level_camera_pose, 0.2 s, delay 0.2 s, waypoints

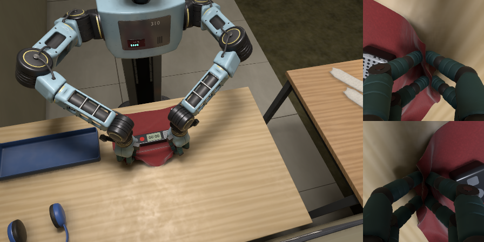R -140 931 383, 0 100 0, 21 0 98, 0, tips 19 -7 132, 19 9 132, -19 7 132, -19 -8 132. L 50 932 430, 0 100 0, 60 0 -80, 0, tips 19 8 131, 19 -8 131, -19 1 129, -19 16 130. Base. Camera 964, 6 86 51, 100 -7 0
R465733346500600500521500598000t500500500i500500500m500500500r500500500 L512733358500600500560500420000t500500500i500500500m500500500r500500500 B500500500

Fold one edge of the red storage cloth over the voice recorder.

R464729349500600500489500599000t499528482i500461471m500461470r500538471 L512730361500600500531500405001t500473483i500538472m500529476r500468481
